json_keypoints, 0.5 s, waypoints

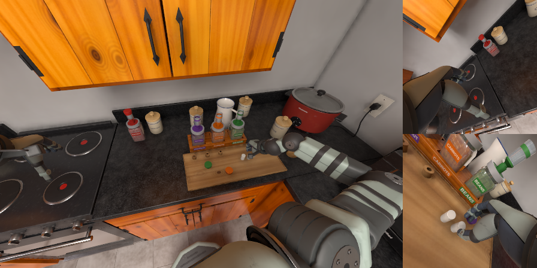R 406 -460 54, 0 0 -100, 95 -30 0, 27, tips 13 20 105, 20 59 105, 5 60 105, -8 34 55. L 471 230 351, 0 0 -100, -100 0 0, 81, tips 13 10 103, 18 -89 104, 3 -89 105, -11 -90 102. Base. Camera 125 -36 669, 62 -29 -73, -43 -90 0
{"right": {"points": [405.9, -460.5, 173.6, 383.9, -453.3, 53.5, 429.1, -467.7, 53.7], "thumb": [12.8, 19.6, 104.6], "index": [20.0, 59.5, 105.4], "middle": [5.1, 59.8, 105.0], "ring": [-8.4, 33.9, 55.2]}, "left": {"points": [471.7, 229.7, 470.7, 421.2, 229.9, 350.8, 521.8, 229.9, 350.6], "thumb": [12.6, 10.3, 103.3], "index": [17.7, -89.0, 104.3], "middle": [3.4, -89.5, 105.3], "ring": [-10.6, -90.1, 102.1]}, "base": [0.0, 0.0, 0.000]}

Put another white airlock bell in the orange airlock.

{"right": {"points": [405.5, -459.9, 160.5, 391.1, -455.2, 40.5, 421.4, -464.8, 40.6], "thumb": [12.9, 27.6, 104.6], "index": [20.0, 50.2, 105.4], "middle": [5.0, 51.1, 105.1], "ring": [-8.4, 33.7, 55.4]}, "left": {"points": [471.6, 229.5, 470.7, 421.0, 229.8, 350.9, 521.6, 229.9, 350.6]}, "base": [0.4, 0.0, 0.000]}
